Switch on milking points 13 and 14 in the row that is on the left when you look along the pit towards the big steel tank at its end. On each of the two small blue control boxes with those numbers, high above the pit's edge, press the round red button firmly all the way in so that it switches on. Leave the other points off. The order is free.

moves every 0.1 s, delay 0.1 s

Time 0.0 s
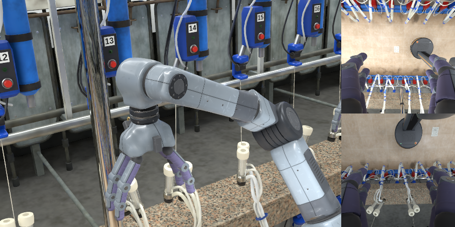C519 R656637589500600500414500448151t522413676i522587676m478587676r478413676e748604548 L482613446500600500585500552151t522588676i522412676m478412676r478588676e562597497

hold
Lt500491504i500505502m500505502r500495502
Lt500456512i500517507m500517507r500483507
Lt500418508i500554512m500554512r500446512
Lt500392488i500566509m500566509r500434509
Lt500407472i500564503m500564503r500436503
Lt500445474i500537499m500537499r500463499
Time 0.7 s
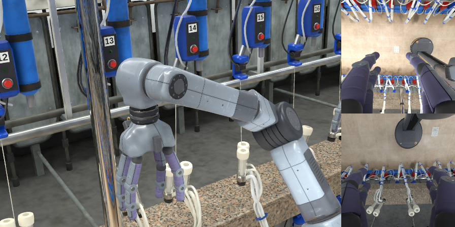C519 R656637589500600500415500448151t522413676i522587676m478587676r478413676e748604548 L482613446500600500585500552008t522492681i522464688m478464688r478536688e562597497

Li500512499m500507500r500493500
Lt498478484i500522497m500501499r500499499
Lt494492493i500530487m500510489r500490489
Lt485510499i500529468m500508469r500492469
Lt483520501i500521448m500500450r500500450
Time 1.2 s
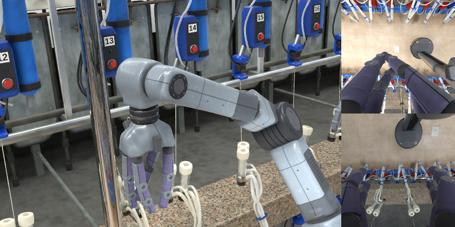C519 R656637589500600500415500448151t522413676i522587676m478587676r478413676e748604548 L482613446500600500585500552000t520477675i522468687m478492682r478508682e562597497

Lt484525501i500516448m500495455r500505455
Lt493516501m500498470r500502470
Lt495509500i500495491m500498491r500502491
Lt498502500i500498496m500497496r500503496
Lm500498499r500502499
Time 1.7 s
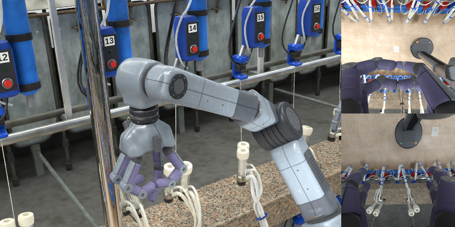C519 R656637589500600500415500448151t522413676i522587676m478587676r478413676e748604548 L482613446500600500585500552000t500502676i522485634m478490633r478511633e562597497

L496501507500502503500t500502502m500497497r500503497
L491504517500504508500t500501501m500499498r500501498
L487505527500506512500t500499500i500501499
L484503534500508515500e522504522
L483501537500509516500t500497500e525504521
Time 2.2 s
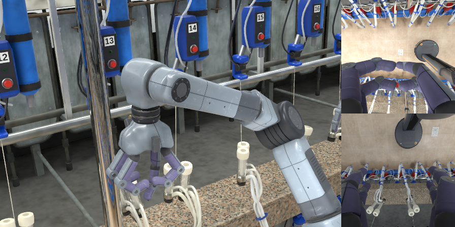C519 R656637589500600500415500448151t522413676i522587676m478587676r478413676e748604548 L476614454487599500588512546000t500502676i522486631m478487630r478513630e568599505

L484501537500509516500e524506521
L484499537501509516500e524507520
L484497537501509516500e523507519
L485495539500509516500e521510520
L487494541500508516500e513520527
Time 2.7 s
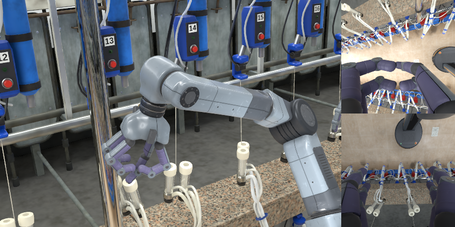C519 R656637589500600500415500448151t522413676i522587676m478587676r478413676e748604548 L465613474458591504587538531000t500500676i522486630m478487630r478513630e580603517

L489492542501508516500e504530533
L489491543501509516500e498535534
L490489543501509516500e496537532
L492488543501509516500e495539529
L494487543500509515500e493540525
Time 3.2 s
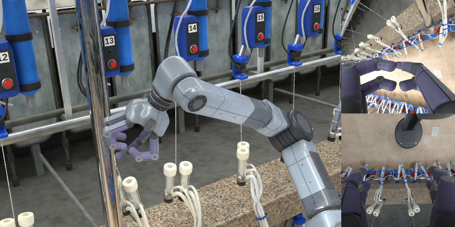C519 R656637590500600500415500448151t522413676i522587676m478587676r478413676e748604548 L458607498434574513575563517000t500500676i522486630m478487630r478513630e579622534

L496485544500509515500e491541522
L498484546501509516500e490542519
L499484546501508516500e488543516
L501483546501508515500e485542512
L503482544501509515500e483540508
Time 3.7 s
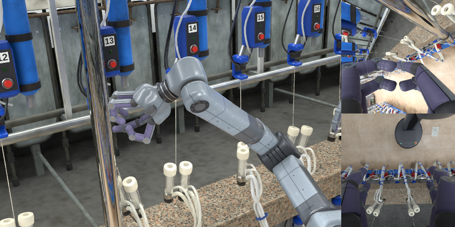C519 R656637589500600500415500448151t522413676i522587676m478587676r478413676e748604548 L455598523418553524556583506000t500500676i522486630m478487630r478513630e572645543

L504482543501509515500e482539505
L506481543501509515500e482535502
L508481543501508515500e490530502
L510482543501508514500e493527501
L513481544501508514500e497520501
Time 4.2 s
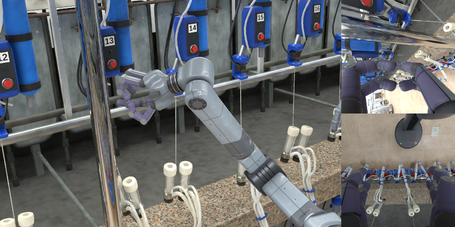C519 R656637589500600500415500448151t522413676i522587676m478587676r478413676e748604548 L458587549412529537531595499000t500500676i522486630m478487630r478513630e565663545

L514481543501508514500e506514503
L513483538501508513500e508510503
L512487530500506511500
L507492518500504507500
L503496507
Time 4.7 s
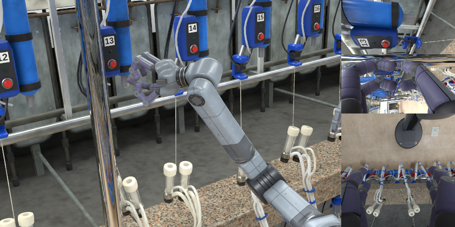C519 R656637589500600500415500448151t522413676i522587676m478587676r478413676e748605548 L465578570413510548509600495000t500500676i522486630m478487630r478513630e568668546

hold
hold
hold
hold
L491493504
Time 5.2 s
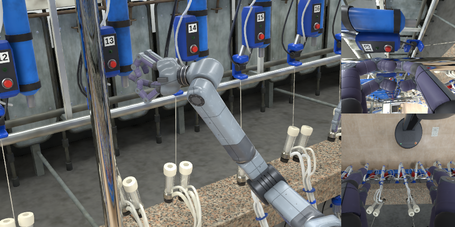C519 R656637589500600500415500448151t522413676i522587676m478587676r478413676e748605548 L465577570413509549508600495000t500500676i522486630m478487630r478513630e568668546

L481486510
L476484514
L476488517501500500500
L482492518e489490495
L488496518e490494496
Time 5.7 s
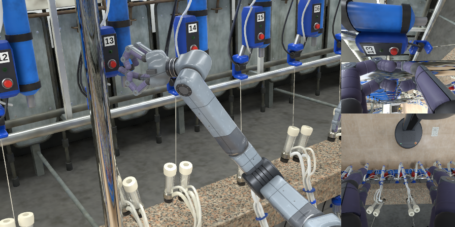C519 R656637589500600500415500448151t522413676i522587676m478587676r478413676e748605548 L454571577413509549508600496000t500500676i522486630m478487630r478513630e562659543

L491498516
L493499514500500501500
L494499511
L495500509
Lt501500500
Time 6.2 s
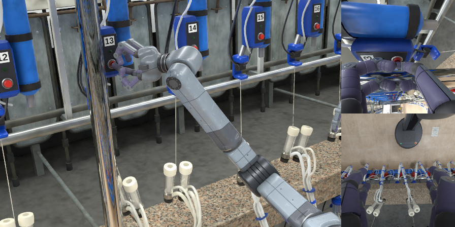C519 R656637589500600500415500448151t522413676i522587676m478587676r478413676e748604548 L450569584413509548508600496000t499500676i522486630m478487630r478513630e560657542

hold
L496503507
hold
L498503505
L504503493t501499500
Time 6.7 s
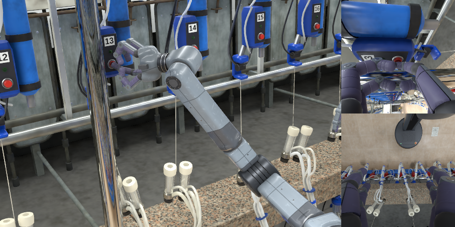C519 R656637589500600500415500448151t522413676i522587676m478587676r478413676e748604548 L450569584413508548507600496000t500500676i522486630m478487630r478513630e560658542

L513502479
L525501472498502502500t501500501e509513505
L535499472497504504500e509515505
L542498479497505505500t500501500
L546499488496505505500
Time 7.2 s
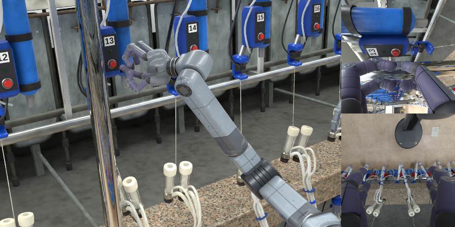C519 R656637589500600500414500448151t522413676i522587676m478587676r478413676e748605548 L462570573415506552503600493000t501499676i522486630m478487630r478513630e566664545

L548501497495504505500e509518504
L548501505495504505500e500519501
L547501511496505505500e503516501
L546500513496506506500e500514500
L546499515496506506500e501512500
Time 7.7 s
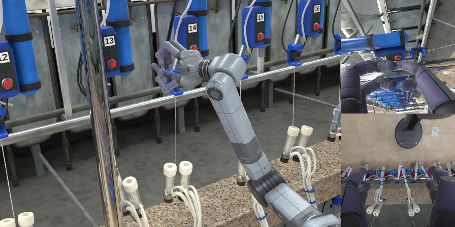C519 R656637590500600500415500448151t522413676i522587676m478587676r478413676e748604548 L488570575419501559491599486000t501500676i522486630m478487630r478513630e569674546

L545499518496505505500e506510501
L545499521496505505500e513506503
L543501524495505506500e506509501
L541500527495505506500e494507498
L538500528496505505500e498505499
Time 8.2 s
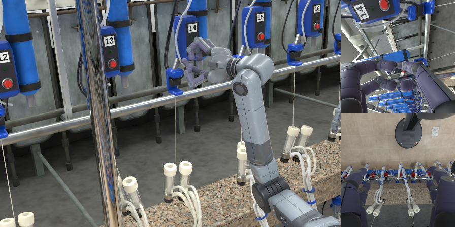C519 R656637589500600500415500448151t522413676i522587676m478587676r478413676e748604548 L513570588425498566479595479000t501500676i522486630m478487630r478513630e571679547

L536501530496506505500e509503502
L534499530496506506500e513501503
L529499528497505505500e509500502
L522499523498504504500e505501501
L512500513
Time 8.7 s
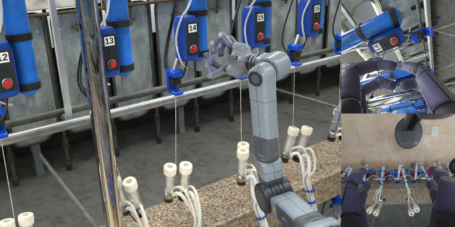C519 R656637589500600500415500448151t522413676i522587676m478587676r478413676e748604548 L531570604431496572468591474000t501500676i522486630m478487630r478513630e575680548

hold
hold
hold
hold
L501500500499500500500
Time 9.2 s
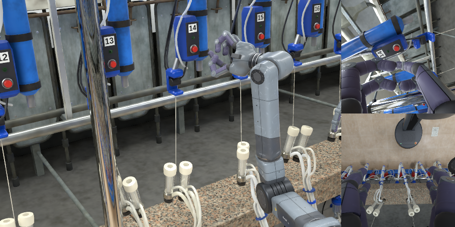C519 R656637589500600500415500448151t522413676i522587676m478587676r478413676e748604548 L532570606432496573467591474000t501500676i522486630m478487630r478513630e576680548

L497500507
L491501517
L486502526e496500499
L483502530e495498499
L484502529e495498499
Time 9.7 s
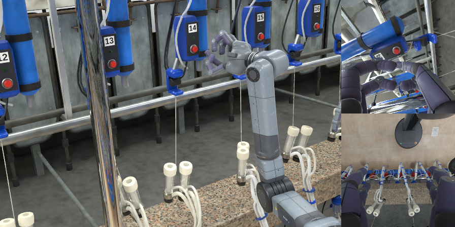C519 R656637589500600500415500448151t522413676i522587676m478587676r478413676e748604548 L528570615432497573467591473000t501500676i522486630m478487630r478513630e575678548

L488501524
L490500518
L492499514
L494499511
L494500509
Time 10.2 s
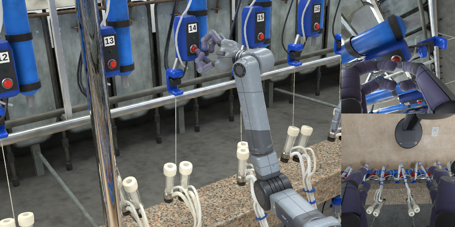C519 R656637589500600500415500448151t522413676i522587676m478587676r478413676e748605548 L521571626432497573467591473000t500500676i522486630m478487630r478513630e574676548

L495501508
Lt500500501
L495502507
hold
hold
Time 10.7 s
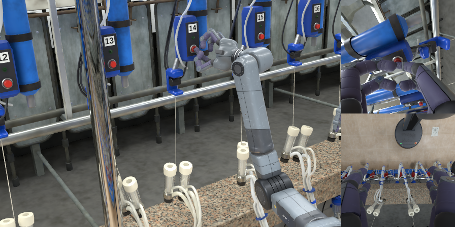C519 R656637588500600500415500448151t522413676i522587676m478587676r478413676e748605548 L521570626432496573467591474000t500500676i522486630m478487630r478513630e574676548

L503503493e498505499
L511503478e499509499
L517503469
L522503463
L526505460e506512500
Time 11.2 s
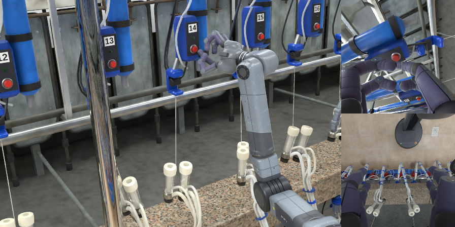C519 R655638590500600500414500448151t522413676i522587676m478587676r478413676e748604548 L526572617432496573467591474000t500500676i522486630m478487630r478513630e576680548

L528507461e496512498
L527510464e488511496
L525513467e493509497
L520512474e498508498
L516509481
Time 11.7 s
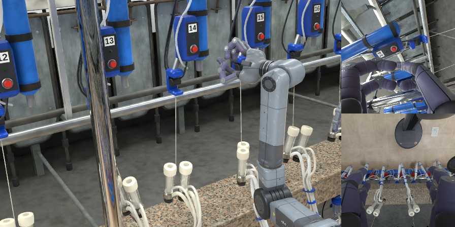C519 R656637589500600500415500448151t522413676i522587676m478587676r478413676e748604548 L542577598432496574466591474000t500500676i522486630m478487630r478513630e573687546

L510504490
hold
hold
hold
hold
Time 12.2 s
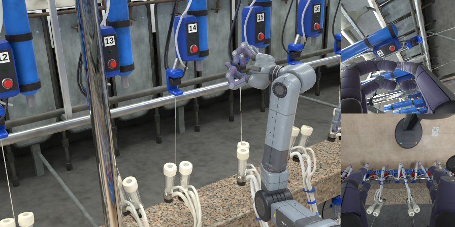C519 R656637589500600500415500448151t522413676i522587676m478587676r478413676e748604548 L545578594432496573467590474000t500500676i522486630m478487630r478513630e574687546

hold
Lt501504502i500499505m500499505r500501505
L501500499t506526507i500489524m500488525r500511525
Lt511553508i500461544m500460544r500540544
Lt516567502i500442540m500441540r500559540
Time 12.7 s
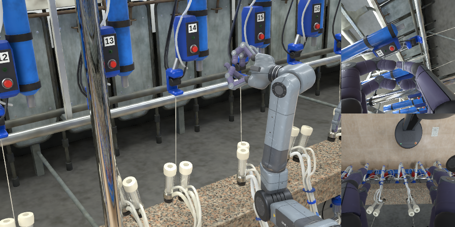C519 R656637589500600500415500448151t522413676i522587676m478587676r478413676e748604548 L545578594432496573467591474013t503514681i522481645m478482645r478518645e574687546

Lt516561494i500443522m500442522r500558522
hold
Lt506520494i500480499m500480499r500520499
Li500490499
Lt501503498
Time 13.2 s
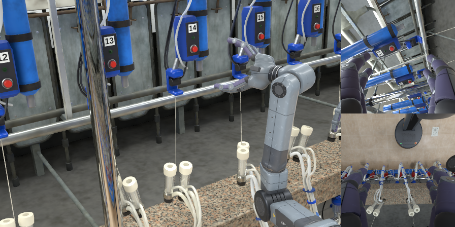C519 R656637589500600500415500448151t522413676i522587676m478587676r478413676e748604548 L545578594432496573467591474150t521586677i522416677m478415677r478584677e574687546

hold
hold
hold
hold
hold
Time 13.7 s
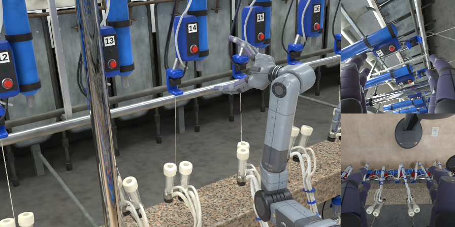C519 R656637589500600500415500448151t522413676i522587676m478587676r478413676e748604548 L545578594432496573467591474151t522587676i522413676m478413676r478587676e574687546

hold
hold
hold
hold
hold
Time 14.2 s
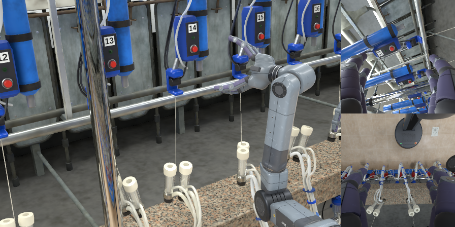C519 R656637589500600500415500448151t522413676i522587676m478587676r478413676e748604548 L545578594432496573467591474151t522587676i522413676m478413676r478587676e574687546

done
